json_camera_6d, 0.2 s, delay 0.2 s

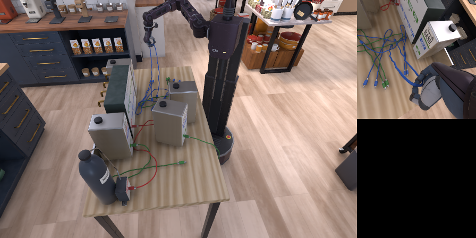R -195 -562 1493, 44 44 78, -68 74 -3, 0, tips 15 30 90, 17 39 90, 5 38 53, -9 36 47, -18 35 42. Base. Camera 1830, 0 -70 -71
{"arm": {"position": [-0.195, -0.562, 1.493], "rotation": [0.588, 0.515, -0.624, -0.677, 0.736, -0.031], "gripper": 0.000, "thumb": [0.015, 0.030, 0.090], "index": [0.017, 0.039, 0.090], "middle": [0.005, 0.038, 0.053], "ring": [-0.009, 0.036, 0.047], "little": [-0.018, 0.035, 0.042]}, "base": [0.000, 0.000, 0.000]}

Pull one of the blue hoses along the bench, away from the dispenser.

{"arm": {"position": [-0.195, -0.565, 1.496], "rotation": [0.595, 0.512, -0.620, -0.670, 0.741, -0.030], "gripper": 0.000, "thumb": [0.015, 0.034, 0.088], "index": [0.018, 0.034, 0.087], "middle": [0.005, 0.038, 0.053], "ring": [-0.009, 0.037, 0.047], "little": [-0.018, 0.035, 0.043]}, "base": [0.000, 0.000, 0.000]}
